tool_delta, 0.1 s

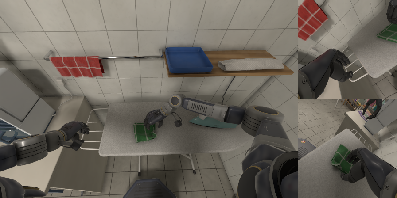R 31 648 323, -1 100 0, -98 -1 -19, 46, tips 15 16 124, 21 77 125, 4 77 125, -13 78 122, -27 79 109. L -311 552 226, 0 100 3, -7 3 -100, 26, tips 15 -26 124, 21 -67 125, 4 -68 125, -12 -68 121, -28 -70 109. Base. Camera 1583, 0 77 64, 100 0 0

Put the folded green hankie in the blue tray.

R499520490500500500499t500500500i500500500m500500500r500500500l500500500 L500500500500500500499t501501500i500500501m500500500r500501501l501501500 B500500500
